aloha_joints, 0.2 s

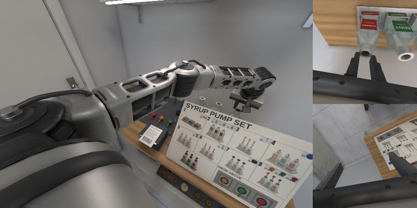R joints -18 131 40 103 -49 94 -144, 371 -284 432, 0 0 -100, 0 100 0, 110. L joints 89 0 -97 39 78 -65 42, 674 36 200, 44 -2 -90, 3 100 -1, 24. Torso joints 485. Base. Head 44 40. Camera 101 60 548, 55 54 -64, 70 -71 0
[1.556, 0.006, -1.692, 0.687, 1.365, -1.128, 0.725, 0.22, -0.321, 2.287, 0.695, 1.801, -0.854, 1.639, -2.518, 1.00, 0.485, 0.000, 0.000, 0.000, 0.776, 0.690]

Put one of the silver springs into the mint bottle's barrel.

[1.563, 0.011, -1.689, 0.696, 1.366, -1.135, 0.727, 0.22, -0.320, 2.287, 0.695, 1.801, -0.854, 1.639, -2.518, 1.00, 0.485, 0.000, 0.000, 0.000, 0.773, 0.690]
